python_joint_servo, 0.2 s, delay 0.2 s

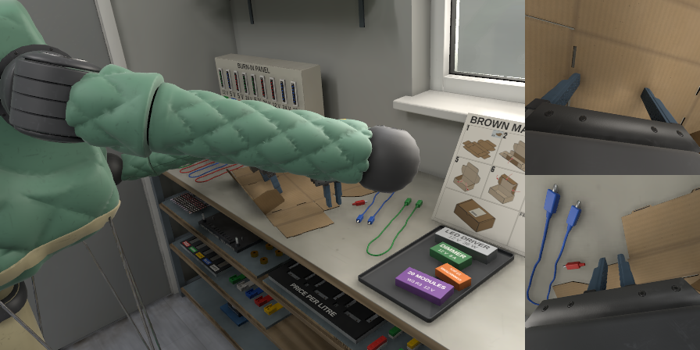R joints 66 38 -91 97 -112 77 -5, 756 -144 36, 2 -1 -100, -92 40 -3, 20. L joints 29 29 -43 103 34 -89 26, 748 135 17, 24 -8 -97, -32 -95 0, 109. Torso joints 780. Base. Camera -112 -1029 699, 53 75 -41, 77 -62 -13
right.servo_j([1.160, 0.668, -1.581, 1.692, -1.962, 1.347, -0.087])
right.gripper.move(0.020)
left.servo_j([0.501, 0.512, -0.755, 1.793, 0.601, -1.557, 0.449])
left.gripper.move(0.109)
torso.move(0.780)
base.move(0.000, 0.000, 0.000)

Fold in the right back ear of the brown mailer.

right.servo_j([1.140, 0.644, -1.588, 1.651, -1.976, 1.325, -0.098])
left.servo_j([0.474, 0.523, -0.754, 1.802, 0.570, -1.485, 0.442])
left.gripper.move(0.110)
torso.move(0.779)
